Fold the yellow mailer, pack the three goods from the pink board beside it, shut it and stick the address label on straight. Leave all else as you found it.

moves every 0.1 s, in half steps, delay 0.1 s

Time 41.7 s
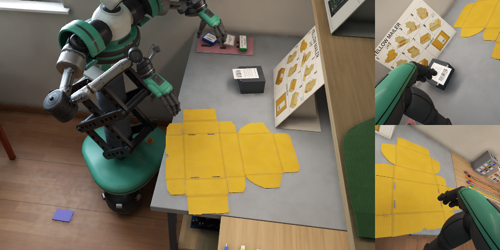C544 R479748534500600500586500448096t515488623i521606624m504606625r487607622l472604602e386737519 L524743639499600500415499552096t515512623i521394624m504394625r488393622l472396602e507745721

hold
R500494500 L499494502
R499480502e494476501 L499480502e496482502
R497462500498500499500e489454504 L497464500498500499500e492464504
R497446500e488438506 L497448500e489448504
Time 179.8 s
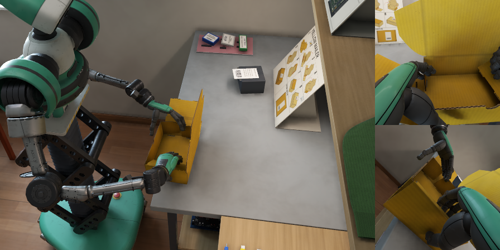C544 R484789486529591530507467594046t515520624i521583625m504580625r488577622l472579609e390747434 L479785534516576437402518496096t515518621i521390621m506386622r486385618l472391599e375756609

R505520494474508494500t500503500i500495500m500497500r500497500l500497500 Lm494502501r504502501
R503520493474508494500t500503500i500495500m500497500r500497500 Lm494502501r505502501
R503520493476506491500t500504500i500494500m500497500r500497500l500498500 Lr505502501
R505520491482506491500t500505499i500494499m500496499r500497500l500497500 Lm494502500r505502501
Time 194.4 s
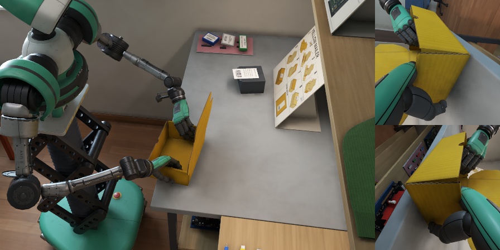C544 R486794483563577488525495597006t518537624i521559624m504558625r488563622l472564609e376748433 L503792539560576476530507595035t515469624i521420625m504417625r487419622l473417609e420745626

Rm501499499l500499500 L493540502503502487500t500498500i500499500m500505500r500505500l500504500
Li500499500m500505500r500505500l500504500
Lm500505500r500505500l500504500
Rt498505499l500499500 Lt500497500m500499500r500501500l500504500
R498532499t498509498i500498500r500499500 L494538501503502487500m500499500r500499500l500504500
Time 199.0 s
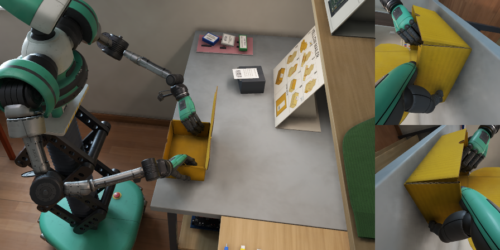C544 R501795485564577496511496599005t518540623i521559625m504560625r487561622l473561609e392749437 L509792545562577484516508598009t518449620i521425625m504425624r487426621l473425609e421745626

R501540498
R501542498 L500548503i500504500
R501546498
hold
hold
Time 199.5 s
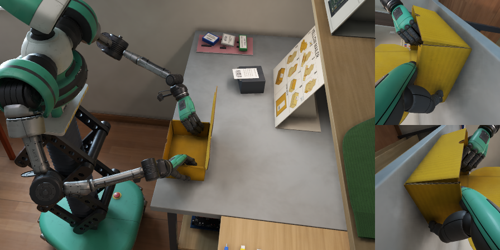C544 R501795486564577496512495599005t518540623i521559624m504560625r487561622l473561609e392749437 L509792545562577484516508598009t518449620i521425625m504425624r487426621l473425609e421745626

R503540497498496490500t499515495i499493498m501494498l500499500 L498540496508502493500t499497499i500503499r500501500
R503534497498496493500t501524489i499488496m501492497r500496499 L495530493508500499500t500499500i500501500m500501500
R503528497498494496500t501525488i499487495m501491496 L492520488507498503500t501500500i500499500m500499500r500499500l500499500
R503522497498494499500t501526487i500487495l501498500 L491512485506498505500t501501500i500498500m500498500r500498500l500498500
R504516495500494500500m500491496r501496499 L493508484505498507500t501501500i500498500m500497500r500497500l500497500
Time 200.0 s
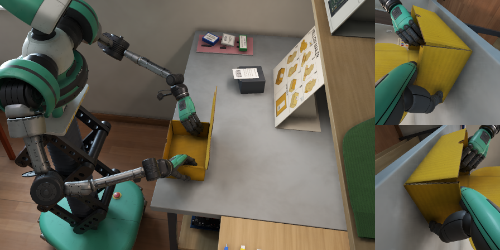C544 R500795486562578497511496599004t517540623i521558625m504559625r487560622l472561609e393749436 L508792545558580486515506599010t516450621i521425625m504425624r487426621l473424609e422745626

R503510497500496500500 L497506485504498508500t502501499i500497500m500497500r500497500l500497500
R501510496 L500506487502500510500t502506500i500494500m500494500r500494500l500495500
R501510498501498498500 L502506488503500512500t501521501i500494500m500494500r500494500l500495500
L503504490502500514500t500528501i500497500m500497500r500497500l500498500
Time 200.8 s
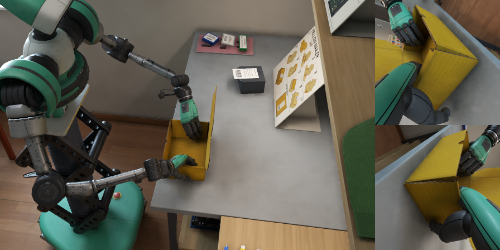C544 R501795485562579498508496600004t517540623i522559625m504559625r488560622l473560609e393748435 L507794542545589490514505599052t516484623i521417625m504418625r487420621l473419609e426745622

Lm500504500
Li501501500
Lm500503500
Li500502500
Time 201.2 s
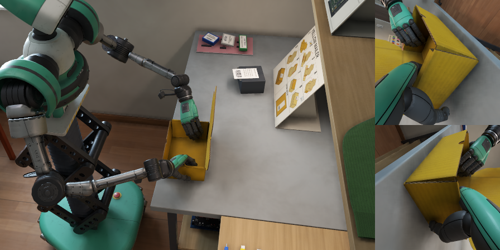C544 R501795485562579498508496600004t517540623i522559625m504559625r488560622l473560609e393748435 L507794542545589490514505599047t515481624i521417625m504422626r487424621l472422609e426745622

L503506500i500503500m500503499
Li500504500
L503506500
Lm500502500
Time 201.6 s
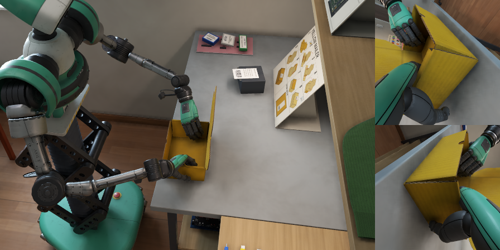C544 R501795485562579498508496600004t517540623i522559625m504559625r488560622l473560609e393748435 L507794542545589490514505599045t515481624i521420625m504423625r487424621l472422609e426745621

L502502501
Li499501500
Lt500496500i500505500m500500501r500505500l500505500
Li500505500m500499500
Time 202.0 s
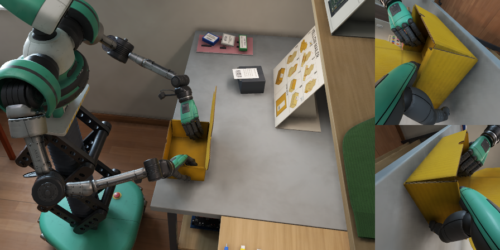C544 R501795485562579498508496600004t517540623i522559625m504559625r488560622l473560609e393748435 L507794542545589490514505599044t515481624i521421625m504424625r487424621l472422609e426745622

Lt500496500i500499500r500505500l500505500
Lt500496500i500499500r500505500l500505500
Ll500505500
Lt500496500r500499500l500505500
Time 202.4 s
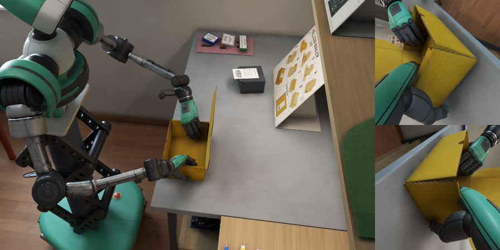C544 R501795485562579498508496600004t517540623i522559625m504559625r488560622l473560609e393748435 L507794542545589490514505599039t515477624i521422625m504423625r487429621l472428609e426745622

Lt500496500l500505500
Ll500505500
Lt500497500l500505500
Ri499486495l499498500 Lt500497500l501500500
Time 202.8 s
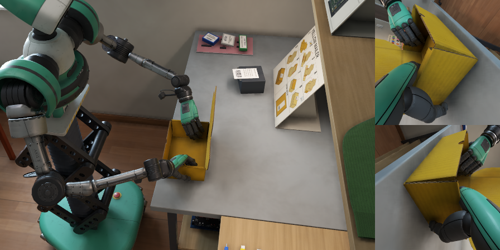C544 R501795485562579498508496600004t517540623i522559625m504559625r488560622l473560609e393748435 L507795542545589490514505599035t515472624i521422625m504423625r487428622l472434609e426745622

Lt500497500
Lt500497500
Ri498486494l501497499 Lt500497500
Lt500497500l500501500
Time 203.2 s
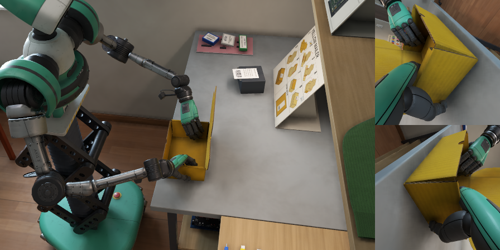C544 R501795485562579498508496600004t517540623i522558625m504559625r488560622l472560610e393748436 L507794542545589490514504599031t515469624i521422625m504423625r487428622l473434609e426745621

Lt500497500
Lt499497500
Lt499497500
Lt500497500
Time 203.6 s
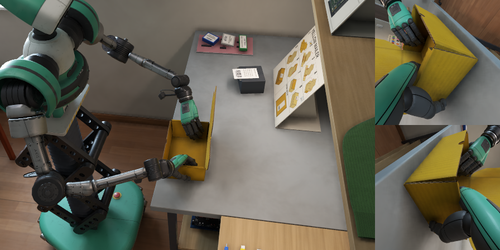C544 R501795485561579498508496600004t517540623i520558625m504559625r488559622l472559609e393748435 L507795542545589490514505599027t515465624i521421625m504423625r487428622l472434610e426745621

Lt500497500
Lt501496499i500503500m500501500l500492500
Lt502485494i500509499m500504499r501502500
Lt503475488i499515497m500507498r501504499
L501500498499500502500t503473487i499516497m500507498
Lt503475488m500506499r500503499l500501500
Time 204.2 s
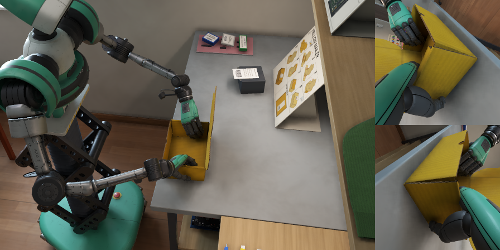C544 R501795485561579498508496600004t517540623i520558625m504559625r488559622l472559609e393748435 L507795543545589490514504599018t516460623i521427625m504427624r488429621l472426610e426745622

Lt503475488m500504500r500502500
hold
R501510498 Lt503475488i500509498m500503499r500502500l500501500
Lm500503499
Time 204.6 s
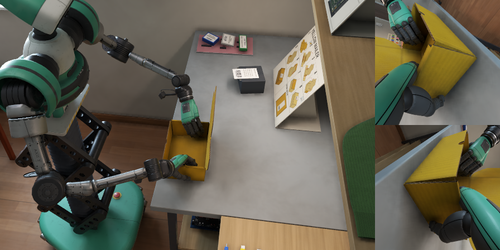C544 R501795485561579498508496600004t517540623i520558625m504559625r488559622l472559609e393748435 L508795543544589490513504599011t515457623i520431624m504431624r488432621l472427610e426745622

L499500492r500502500
Ll500502500
hold
Lt502476488r500501500
hold
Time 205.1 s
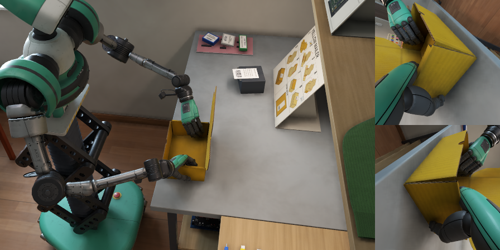C544 R501795485561579498508496600004t517540623i520558625m504559625r488559622l472559609e393748435 L508795543544589491513504599010t515457623i520432624m504432623r487433621l472429610e426745622

Li500507498r499500500
hold
R501510498 L498498493
R502510494502500504500 L498498499499500504500r501501500
R503508490502498510500 L501498506501500508500
R503508487503498512500 L501498511501500511500i500509498m500504499r501504499l500502499
R504508483504500514500 L502500517501500511500t502478489
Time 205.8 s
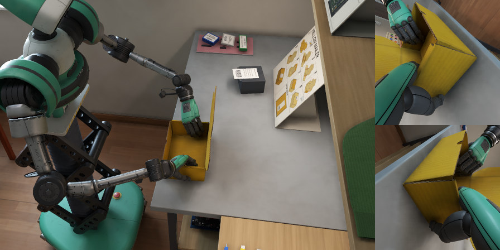C544 R501795485558581499507496600004t517540623i520559625m504559625r488559622l472559609e394748435 L507795543541591492512504599008t515455622i520432624m504432624r488432621l472430610e427745621

R502506481504500514500 L504500521501500511500t502481491i500510498m500506499r500505498
R502506478503500515500 L505500522501498511500t501485493i500511498m500507498r500506498l500501500
Rt501524489m501489496r500495498l500497500 L505500522i500513497m501509497
R501508480t502524488i500485494m501490496 L505502519502498504500t503483490m501507498r500504499
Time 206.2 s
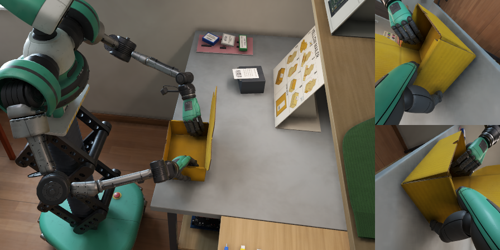C544 R501794484552586503505494600004t517542622i520561625m503561626r487561622l473561610e398747435 L507794545534594492512504599004t515449620i521430625m504430625r488430621l472430609e429744621

Li500514496r500504499
Rr501495498l500495499
Lr500504499
Ll500502500
hold
Rr500496499 Lr500504499
hold
R501510483499504502500t502520490i500485495 L505504517502496494500t502487493i500514496m500508498
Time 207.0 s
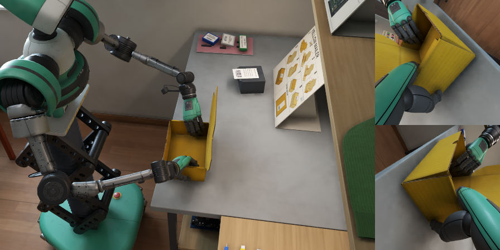C544 R501794484551586503505494600004t517543622i520561625m504562626r487562622l472562610e398747435 L507794545533594492512504599004t516447619i521428625m504428625r487428621l472428609e430743621

R500510484498504499500t501519491i500486495m501490496 L500504516504494483500t502489494i500513497r500503499
R500510484498504496500t501517492i500487495 L496506515503494471500t502490495i500512497m500507498l500502500
R501508486498504493500t501516493m501491497 L494506511502494468500t502491495
R501508486496502492500i500488496r501496499l500495499 L495506509502494463500m500507498
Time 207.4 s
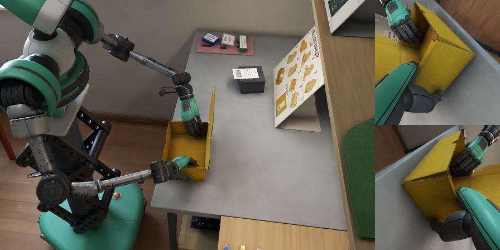C544 R501795484554584503505494600004t517543622i520561625m504562626r487562622l472562610e397747435 L507794545542590494511502599004t516447620i522428625m504428625r487427621l472428609e426744623

R503510484496502492500t501516493 L495510509502496456500t500492496i498512498r500503500
R503510484498502493500t501515493r501497499 L495516509504498457500i498511498
Rr500497499 L495524509504500470500
R504512485498504499500 L495530509r500503499
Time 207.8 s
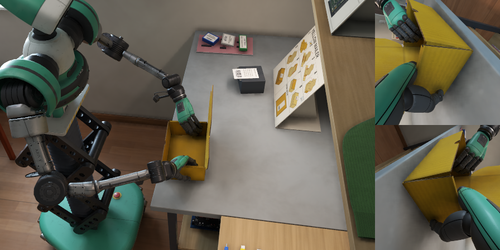C544 R501794484558581502504495600004t517542622i520561625m504562626r488562622l472562610e395747435 L507793545561579495507501600005t519448620i521429625m504428625r487428622l473428609e419745626

L495536509503502484500t499492496r500504499
L495538509504502483500
L494540508
L494540508
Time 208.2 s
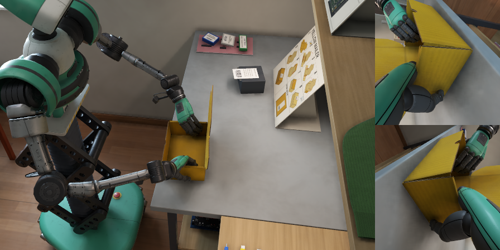C544 R501794484558581501504495600004t517542622i520561625m504562626r487562622l472562610e395747435 L507793545562579495506502600005t519449621i521429625m504428625r487428622l473428609e419746626

hold
hold
R503508487500504497500 L498534509505504484500
R503508490499506494500 L502530507506508487500
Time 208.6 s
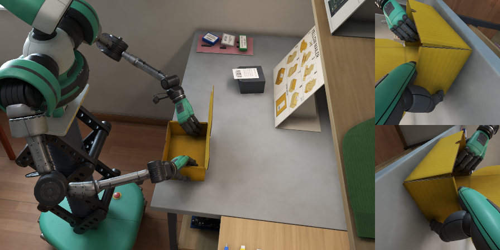C544 R501795484558582501504495600004t517542622i520561625m504562626r487562622l472562610e396747435 L507793545561579495506502600005t519449621i521429625m504429625r487428622l473429609e419746626

R503508493499508494500 L506524505504508488500
R504506495499508494500 L510518503503508490500
R503506497499508494500 L514514501502508491500
R504506498t500516493i500490497m500492497 L517510501502508494500
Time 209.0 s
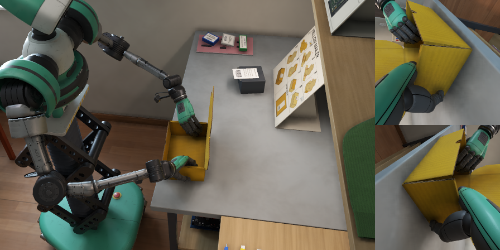C544 R500795484558581499508496600004t517541623i520560625m504561626r487562622l472562610e395748435 L507793544559580493510501599005t519450621i521430625m504430625r487430621l473430609e422745626

R504506498500506497500
L510510503
hold
hold
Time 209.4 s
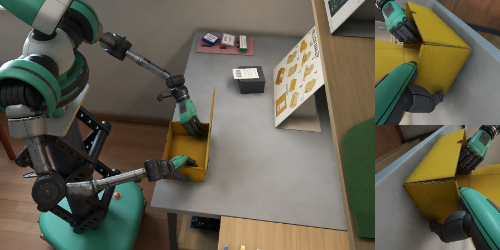C544 R500795484560580497511496599004t517541623i520559625m504560626r487561622l472561610e393748435 L509793544558581492513500599005t519450621i521430625m504430625r487430621l472430609e424744625

R503506497500500497500t500509497i500496499m500497499r500499500l500498500 L503510503499502492500t499495498i500504499m500502500r500501500
R503508497499500494500t500501500i500499500m500499500r500500501l501500500 L500512503498502490500t499500500i500500501m500501500r500500501
R503508497499498494500t500499500i500501500m500501500r500501500l500501500 L499514502t500501500i500499500m500499500r500499500l500499500
R502510494499498494500t500499500i500502500m500502500r500502500l500502500 L494516501498500490500t499501500i500498500m500498500r500498500l500498500
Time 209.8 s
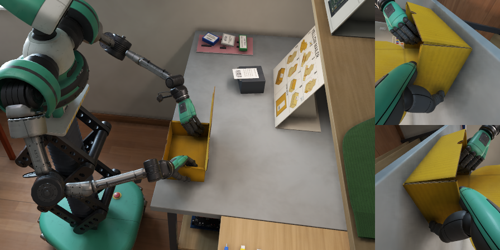C544 R501795484561579497510496599006t517539623i520560625m504561626r487562622l472562610e393748435 L509793544560580491513501599006t519451621i521429626m504430625r487430622l472430609e423744626

R502512494499498494500t500498500i500502500m500503500r500503499 L493518499498502490500t499502500m500497500r500497499l500497500
R499512494499498492500t500498500i500503500m500503500r500503500l500503500 L490520500498502490500t499502500i500497500m500497500r500497500l500496500
R499514494499498492500t499489500i500508500m500507500r500508500l501507499 L490522500499502492500t498518502i500492500m500492500r500492500l500492500
R498516493499496492500t498484501i500513500m500511500r500510500l500513499 L488522498499502492500t497527502
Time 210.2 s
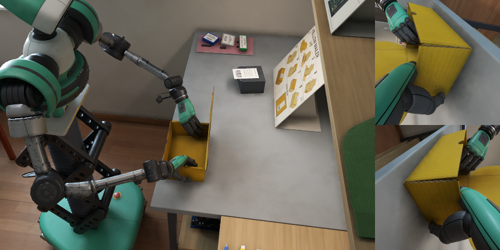C544 R501794484563577498509496600012t517537623i520563625m504564626r487565622l472564610e393748435 L509793543562578489513503599013t519454622i521426626m504426625r487426621l473426609e422744626

R498518493499496492500t498485501i500509500r500509500 L488524498500502490500t497525502i500496500m500496500r500496500l500497500
R496518492499496492500r500504500 L487524500500502490500t498513501i500501500m500501500r500501500l500502500
R496508492 L490514502500502490500i500503500m500503500r500503500
R498496493498496496500t500498500l500501500e490500500 L493502502502502494500i500504500m500504500r500504500
